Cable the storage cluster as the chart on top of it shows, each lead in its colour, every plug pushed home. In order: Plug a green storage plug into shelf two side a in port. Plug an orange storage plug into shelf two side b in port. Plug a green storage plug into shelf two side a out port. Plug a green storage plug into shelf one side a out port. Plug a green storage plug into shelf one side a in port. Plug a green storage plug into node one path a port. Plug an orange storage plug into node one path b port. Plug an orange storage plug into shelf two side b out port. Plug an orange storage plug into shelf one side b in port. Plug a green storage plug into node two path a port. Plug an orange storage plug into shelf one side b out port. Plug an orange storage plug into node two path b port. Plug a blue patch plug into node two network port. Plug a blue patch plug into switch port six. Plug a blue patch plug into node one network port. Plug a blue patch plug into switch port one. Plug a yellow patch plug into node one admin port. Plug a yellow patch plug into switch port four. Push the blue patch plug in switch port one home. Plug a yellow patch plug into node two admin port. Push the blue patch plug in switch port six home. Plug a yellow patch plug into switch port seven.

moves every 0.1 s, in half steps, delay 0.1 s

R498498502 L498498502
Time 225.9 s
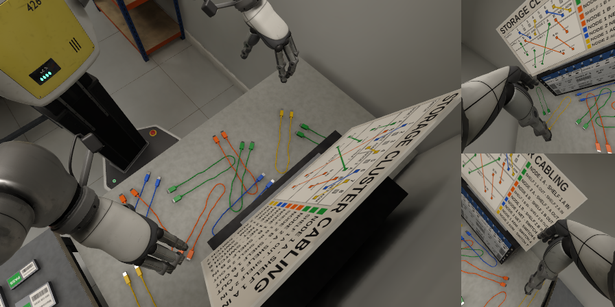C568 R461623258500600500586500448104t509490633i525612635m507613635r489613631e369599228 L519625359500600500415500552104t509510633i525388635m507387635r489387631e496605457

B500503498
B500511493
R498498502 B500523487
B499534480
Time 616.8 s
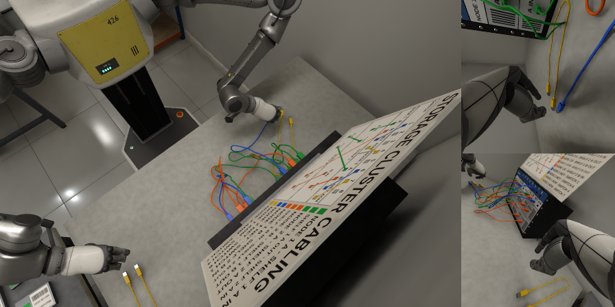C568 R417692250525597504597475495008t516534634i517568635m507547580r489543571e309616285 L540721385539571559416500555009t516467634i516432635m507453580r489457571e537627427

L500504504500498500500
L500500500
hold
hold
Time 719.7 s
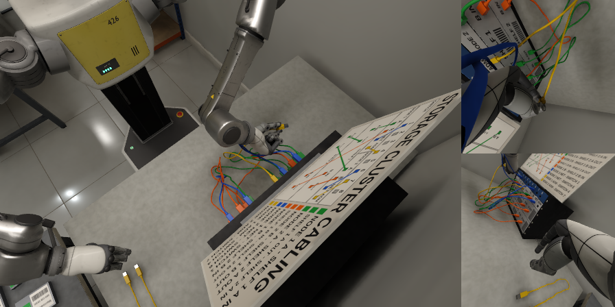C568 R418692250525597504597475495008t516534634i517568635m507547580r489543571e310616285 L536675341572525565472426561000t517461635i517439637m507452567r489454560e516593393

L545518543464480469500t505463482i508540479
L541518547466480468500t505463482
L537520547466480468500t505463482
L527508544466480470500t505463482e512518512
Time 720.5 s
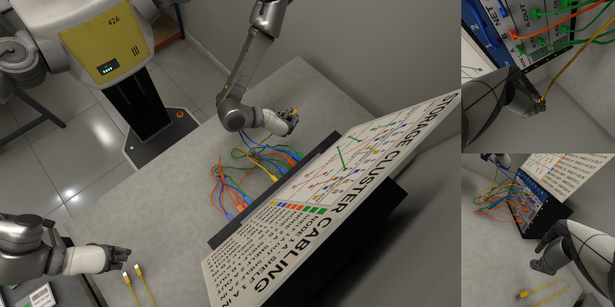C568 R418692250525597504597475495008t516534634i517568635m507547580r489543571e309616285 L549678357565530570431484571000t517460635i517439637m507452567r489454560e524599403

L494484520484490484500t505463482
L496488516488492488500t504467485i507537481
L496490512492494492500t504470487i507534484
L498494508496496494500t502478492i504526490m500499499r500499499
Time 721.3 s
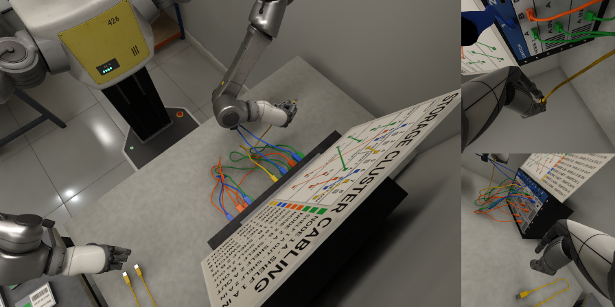C568 R418692250525597504597475495008t516534634i517568635m507547580r489543571e310616285 L547674362562533571424505564000t517461635i526440637m507451567r489453559e525600404

Li494521491r500501501
hold
Lt505480493
Lt506479493i501521492
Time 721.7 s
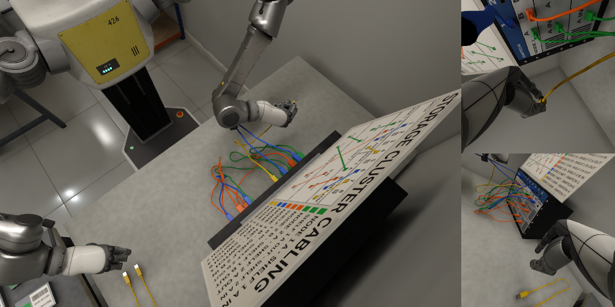C568 R418692250525597504597475495008t516534634i517568635m507547580r489543571e310616285 L547674362562532571424505564000t516461635i520440637m507451568r489453560e525600404

Lt506479493
Lt506479493
Lt506479493
Lt506479493
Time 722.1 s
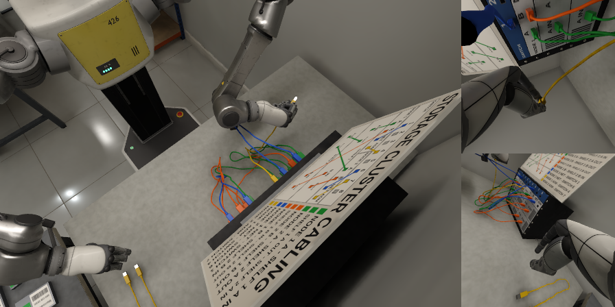C568 R418692250525597504597475495008t516534634i517568635m507547580r489543571e310616285 L547674362562532571424505564000t516461635i518439637m507451568r489454560e525600404

Lt506479493
Lt506479492i503521492
Lt506479492
Lt506479493
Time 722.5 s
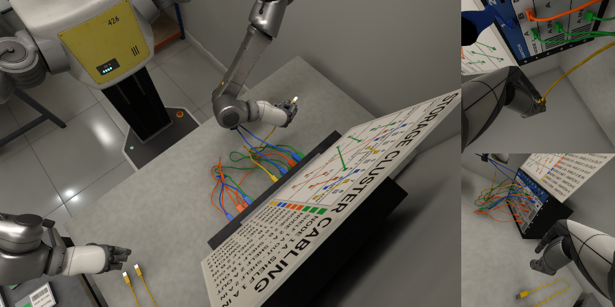C568 R418692250525597504597475495008t516534634i517568635m507547580r489543571e310616285 L547674362562532571424505564000t516461635i517439637m507451568r489454560e525600404

Lt506480493
Lt506480493
Lt506479493
Lt506479493
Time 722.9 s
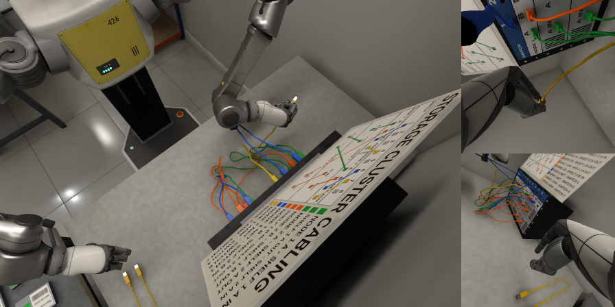C568 R418692250525597504597475495008t516534634i517568635m507547580r489543571e310616285 L547674362562532571424505564000t517461635i517439637m507451568r489454560e525600404

R502496506500498498500 Lt506479493
R512490518500492494500 Lt506479493
R524482534500484488500 Lt506479493
R537472551500474480500 Lt506479493
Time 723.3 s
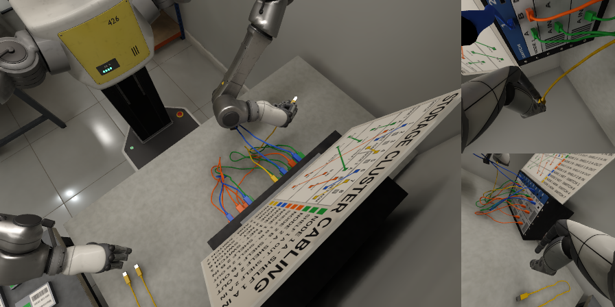C568 R420691252528596505596472499008t516534634i517568635m507547580r489543571e309618285 L547674362562532571424505564000t517461635i517439637m507451568r489454560e525600404

R545466563502466476500 Lt506479493
R549464567506464474500 Lt506479493
R549466563506466474500 Lt506479493
R539474551506472480500 Lt506479493
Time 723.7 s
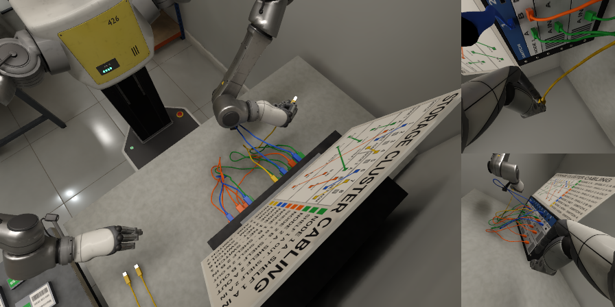C568 R429685263540591513589458518008t516534634i517568635m507547580r489543571e311624283 L547674362562533571424505564000t517461635i517439637m507451568r489454560e525600404

R527482536506480486500e518552490 Lt506479493
R512488520e510536494 Lt506479493
R502496506 Lt506479493e496498494
Lt506479493
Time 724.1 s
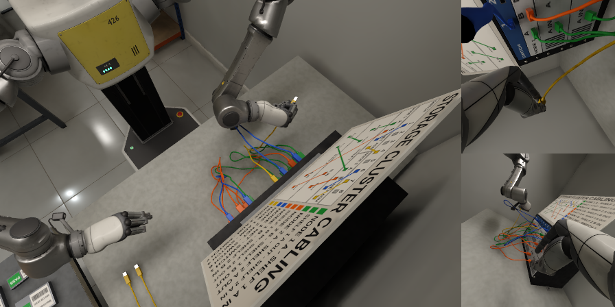C568 R435681271547585522580448530008t516534634i517568635m507547580r489543571e313633282 L547674362562533571424505564000t517461635i517439637m507451568r489454560e525600404

Lt506479493
Lt506479493
Lt506479493
Lt506479493
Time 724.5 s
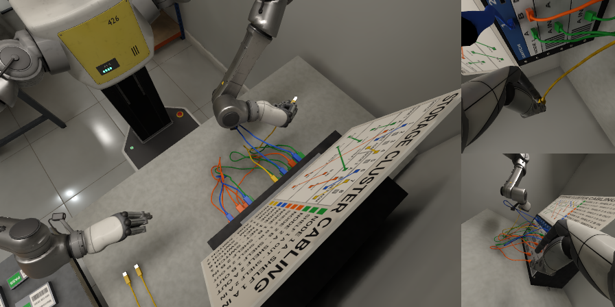C568 R435681271547585522580448529008t516534634i517568635m507547580r489543571e314632282 L547674362562532571424505564000t517461635i517439637m507451568r489454560e525599403

L500502500498504502500t506479493
L500506494494508506500t506479493
L502514494488506510500t506479492
L504522500484504514500t506479492
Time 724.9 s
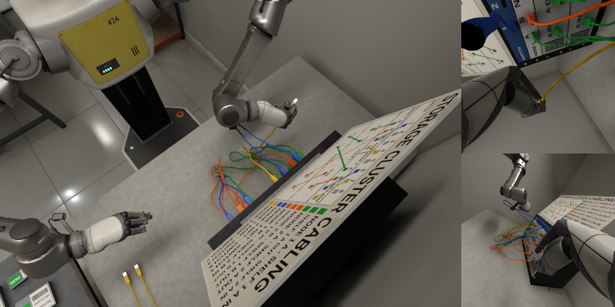C568 R435680271547585522580448529008t516534634i517568635m507547580r489543571e314632282 L547676360564536568426505567000t517461635i517439637m507451568r489454560e525599404

L504532502480502520500t506479493i503520493
L504538500476502524500t506480493
L502542498474502528500t506476491i504524491
L498542496472502528500t507473489i506529488
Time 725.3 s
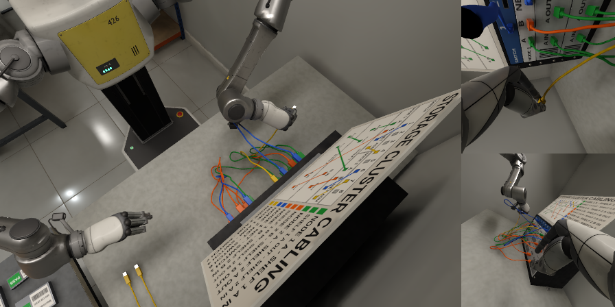C568 R435680271547585522580448529008t516534634i517568635m507547580r489543571e314632282 L548684359557556560426503567000t517460635i517438637m507451568r489454560e529602411

L496542494472502528500t507470487i506532486e519518542
L494542490472502528500t507467485i505536483e517516540
L490538488474502526500t508464483i508538481
L490532490478502522500t508463481i508539479
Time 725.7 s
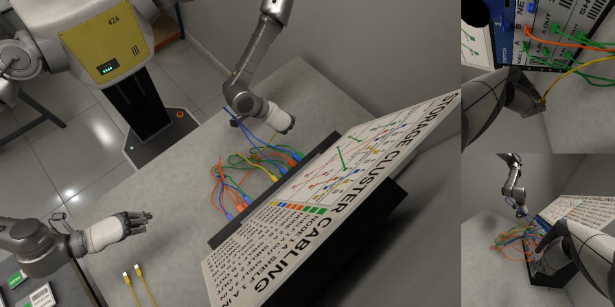C568 R435680271547585522580448529008t516534634i517568635m507547580r489543571e314633282 L545696356542579545426501568000t517460635i517439637m507451568r489454560e534607421

L492522494484502516500
L494514496490500510500i508539480
L496508498494500506500t507471487i506532486r500499500
Lt506479492i504524491m500500499r500499499
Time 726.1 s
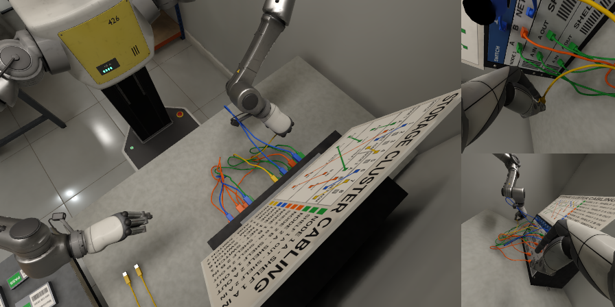C568 R435680271547585522580448529008t516534634i517568635m507547580r489543571e314633282 L544700354536585538427500568000t517459635i517438637m507451568r489454560e535609425

Lt506482494i504522492
Lt505482494i503523492
Lt506482494i502524491
Lt506481493i503523492m500500501r500501501
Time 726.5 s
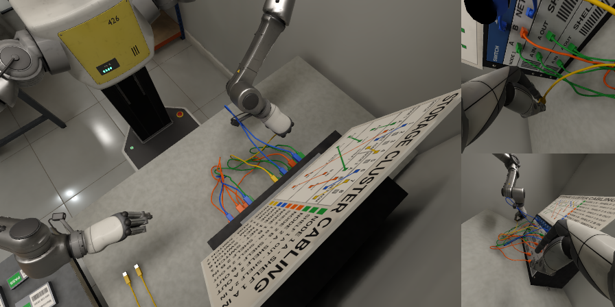C568 R435680271547585522580448529008t516534634i517568635m507547580r489543571e314633282 L544700354535586538427500568000t517461635i517438637m507451567r489453559e535610425

Lt506480493i504522492
Lt506480493
Lt506480493i496523491
Lt507480493i501522492
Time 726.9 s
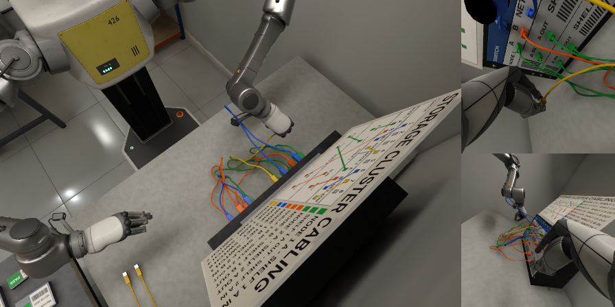C568 R435680271547585522580448529008t516534634i517568635m507547580r489543571e314633282 L544700354535586538427500568000t517461635i519439637m507451568r489454560e535610425

Lt507480493
Lt507480493
Lt508480493i499522491
Lt508480493i498523491
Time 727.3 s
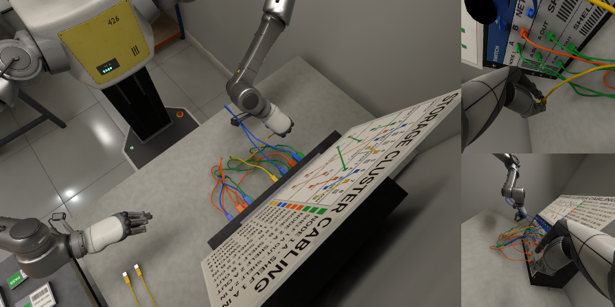C568 R435680271547585522580448529008t516534634i517568635m507547580r489543571e314633282 L544700354535586538427500568000t517460635i523439637m507451568r489454560e535610425

Lt508480493
Lt509479492
Lt509480492i500522491
Lt509480493i501522492
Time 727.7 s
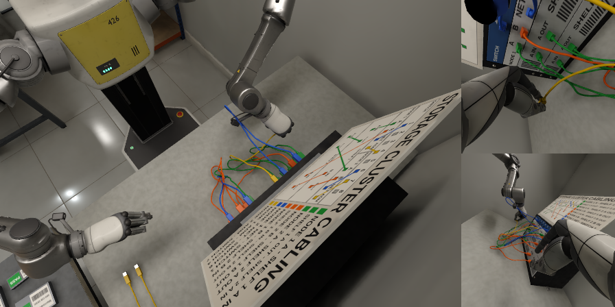C568 R435680271547585522580448529008t516534634i517568635m507547580r489543571e314633282 L544700354535586538427500568000t517460635i520439637m507451568r489454560e535610425

L500496502500502498500t509480493
L504490500506506494500t509480493i500522491
L508480502514508488500t509480493i504521493
L514472506518504482500t509480493
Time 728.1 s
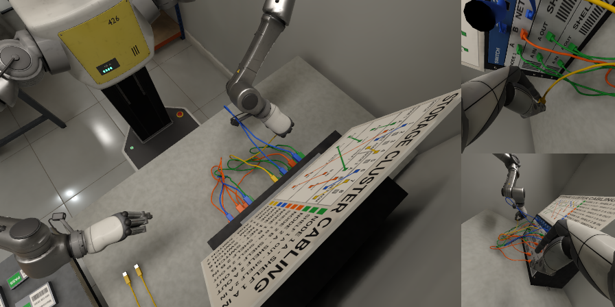C568 R435680271547585522580448529008t516534634i517568635m507547580r489543571e314633282 L545698354539583539429500570000t517460635i517438637m507451568r489454560e535609425

L516466510522502478500t509480493i503521492e485482462
L516460512526500476500t509480492i502523491e483476460
L516456512528500472500t509478491i503525490e481478456
L516450510530500468500t509478492i504524491e479480452
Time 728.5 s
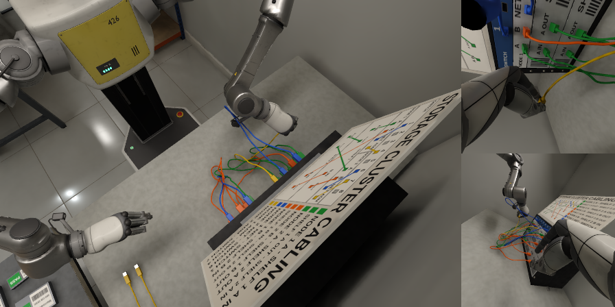C568 R435680271547585522580448529008t516534634i517568635m507547580r489543571e314632282 L549690356552568552430500571000t517460635i517438637m507451568r489454560e532605419

L516446506534500466500t509475490i505527489e475482446
L514444500536500465500t510471488i505531486e471484440
L512442494536502465500t510469486i503536482e469486440
L510440482533506464500t511465483i507538481e467488440
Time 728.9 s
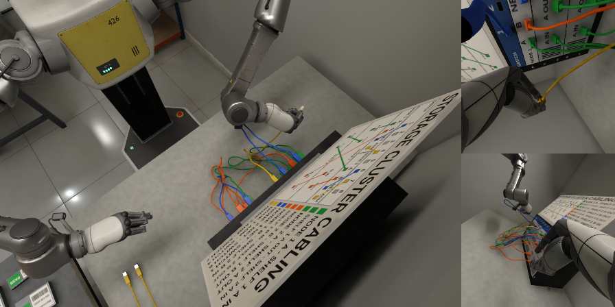C568 R435680271547585522580448529008t516534634i517568635m507547580r489543571e314633282 L553677357566538564430500572000t517460634i517438637m507451568r489454560e527600408

R500498504 L510442470533512462500t510464482i508538481e465490440
L507446452531522462500t510467484i507535483e461492439
L503448436529532460500t509475490i505527489m500500499r500499499e459488443
L495452430527536460500t509479492i504523491
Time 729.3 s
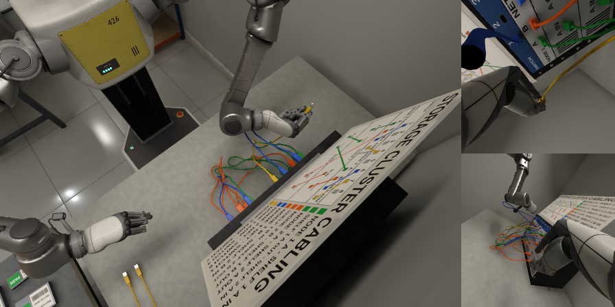C568 R435680271547585522580448529008t516534634i517568635m507547580r489543571e314632282 L555664348580501560440501580000t517459634i517438637m507451568r489454560e520597396

L487456430523538460500t509475490i505527489e473506460
L479460436519536462500t510472488i506532486e490518476
L473466444519532464500t510469486i505536483m500500501r500501501e500524486
L469474448520530466500t511466483i508538481e502532486
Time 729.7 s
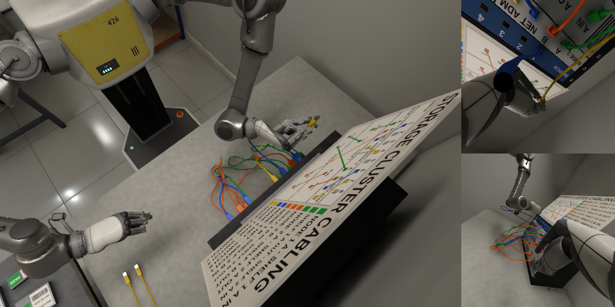C568 R435680271547585522580448529008t516534634i517568635m507547580r489543571e314632282 L552653331588468535463500593000t517460634i517438637m507451567r489453559e514597388

L465482450518530468500t511464482i509540480e504530490
L463486455518530470500t511464482e506530494
L463492461516528472500t510464482i508539480e508528498
L464496469514524476500t510464482e506524498
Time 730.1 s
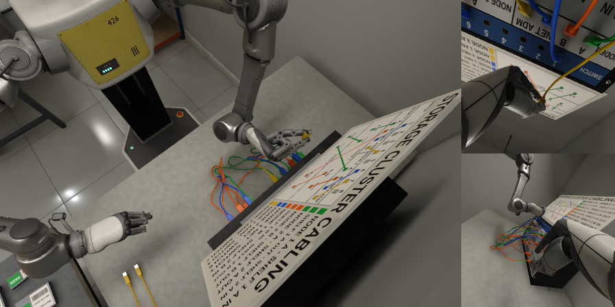C568 R435681271547585522580448529008t516534634i517568635m507547580r489543571e314632282 L544648319582444510483493598000t517459634i517438637m507451568r489454560e515602386

L468498474512522480500t510464482e504518498
L472498480510518482500t510464482e506520500
L478498486508514486500t510464482e508516504
L488498494504508492500t510467484i508536482e506508504
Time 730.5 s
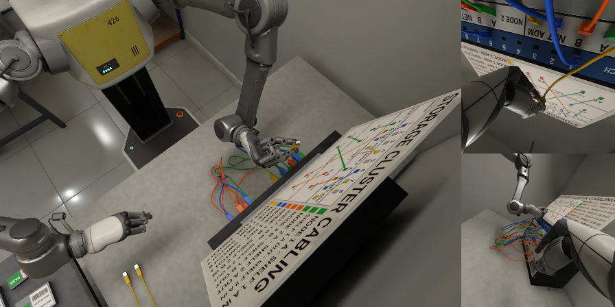C568 R435680271547585522580448529008t516534634i517568635m507547580r489543571e314632282 L537647312573432494496487599000t517459634i517438637m507451568r489454560e516606386

Lt509472488i506532486m500500499
Lt509479492i504523491r500499499
L502500504t509481493i504521492
Lt509482494i503522492
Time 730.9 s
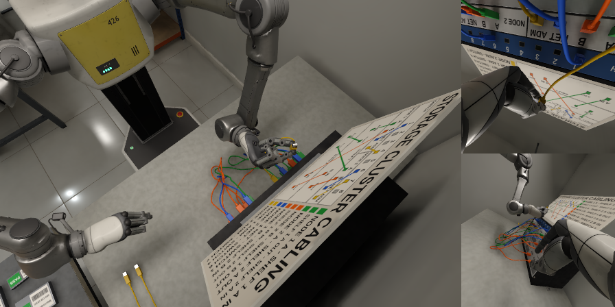C568 R435680271547585522580448529008t516534634i517568635m507547580r489543571e314632282 L536647311571431491498486599000t517460634i519438637m507451567r489453560e516607387

Lt509482494i502524491
Lt509482494r500500501
Lt509481493i504522492m500500501
Lt509480493i504521493
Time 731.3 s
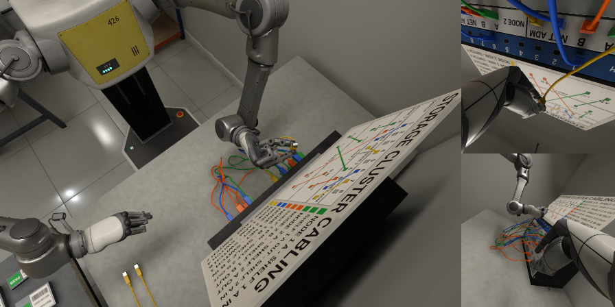C568 R435680271547585522580448529008t516534634i517568635m507547580r489543571e314632282 L536648312572431492498486599000t517461635i517439637m507451567r489453560e516607387

Lt509480493
Lt509481493i503522492
Lt509480493
Lt509480493
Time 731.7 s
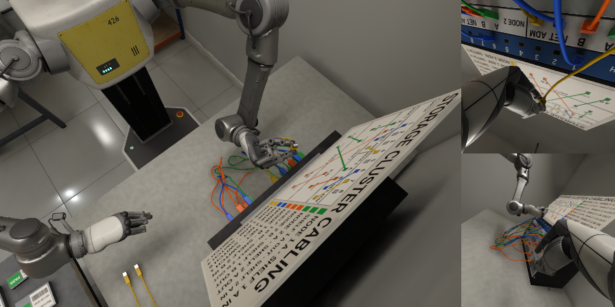C568 R435680271547585522580448529008t516534634i517568635m507547580r489543571e314632282 L536648312572431492498486599000t517461635i517439637m507451568r489453560e516607387

Lt509480493
Lt509480493i504521493
Lt509480493
Lt509480493i504521492
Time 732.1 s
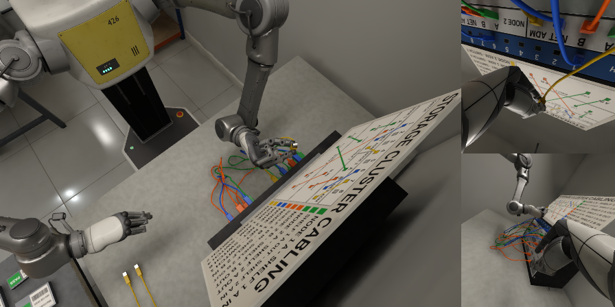C568 R435680271547585522580448529008t516534634i517568635m507547580r489543571e314632282 L536648312572431492498486599000t517461635i519439637m507451568r489453560e516607387

Lt509480493i501521492
Lt509480493i501522492
Lt509480493i502521492
Lt509480493
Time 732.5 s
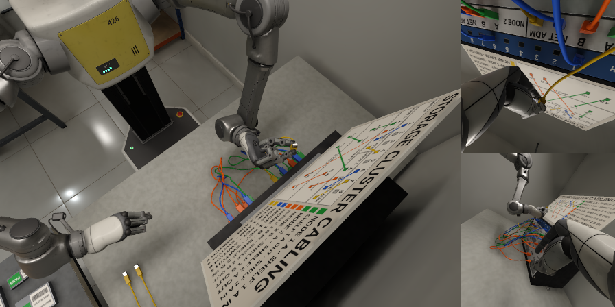C568 R435680271547585522580448529008t516534634i517568635m507547580r489543571e314632282 L536648312572431492498486599000t517461635i518439637m507451568r489453560e516607387

Lt509480493
Lt509480493
Lt509480493
Lt509480493
L494500506504502508500t509480493e508502510
L486500508510504516500t509480493e518496526
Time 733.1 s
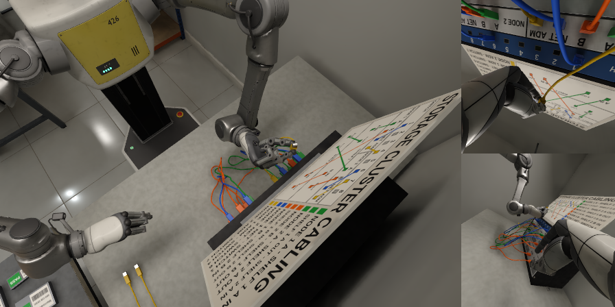C568 R435680271547585522580448529008t516534634i517568635m507547580r489543571e314632282 L536648312572431492498486599000t517461635i517439637m507451568r489453560e516607387

L478502512520504528500t509480493e531494548
L468506512529504538500t509480493e541496565
L462506515535504544500t509478492i504523491e541502569
L458504513541502545500t509474490i505527489e527484558
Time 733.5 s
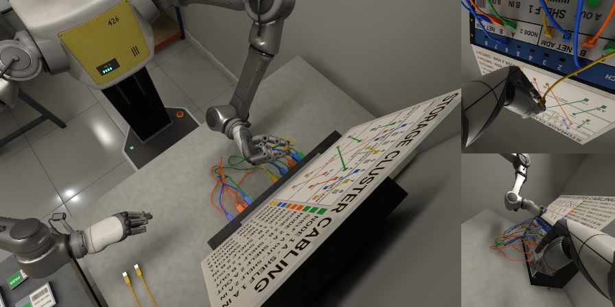C568 R435681271547585523580448529008t516534634i517568635m507547580r489543571e314633282 L531650313583448481504472596000t517461635i517438637m507451568r489453560e523605397

L458506511545500545500t510471488i506531487e504458534
L458506509547496541500t510468485i503536482e488442514
L462510507549492535500t510465483i506538481e478440498
L466516502550492531500t511463482i509539480e468444484
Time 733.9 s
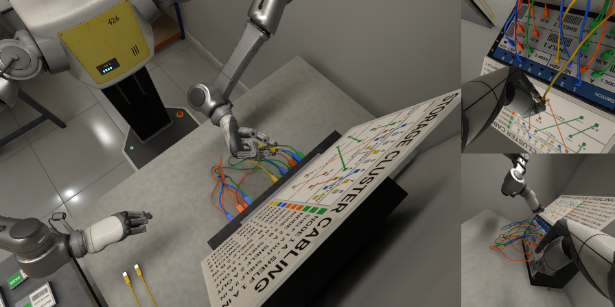C568 R435680271547585522580448529008t516534634i517568635m507547580r489543571e314632282 L522653314595490471518443580000t517460635i517439637m507451568r489453560e524594405

L470518498552490525500t511463482
L476522496552490519500t511463482
L482528492552492511500t510464482
L486532488552492503500t510464482
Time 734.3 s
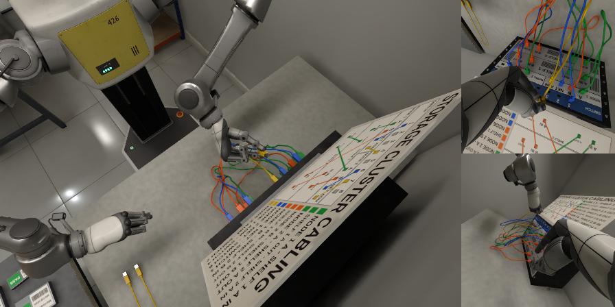C568 R435680271547585522580448529008t516534634i517568635m507547580r489543571e314632282 L516659313596515479525420554000t517459635i517438637m507451568r489453560e514585396

L490536484552492495500t510464482
L492538482550494487500t510464482
L494538482546494481500t510464482
L494538484540494479500t510464482
